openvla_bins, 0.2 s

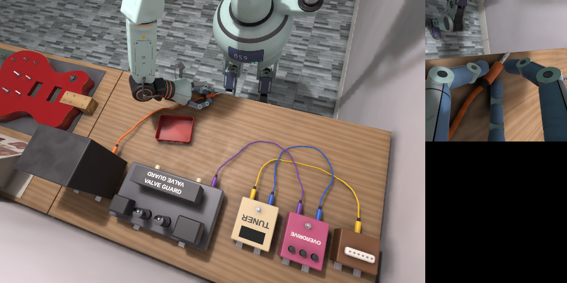R -17 -178 926, 83 -1 56, 47 54 -70, 25, tips 0 -19 146, 18 10 147, -17 11 147. Base. Camera 811, -12 -36 -93

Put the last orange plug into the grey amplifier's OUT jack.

128 128 128 128 128 128 25 128 137 128 121 124 128 135 124 128 128 128 128
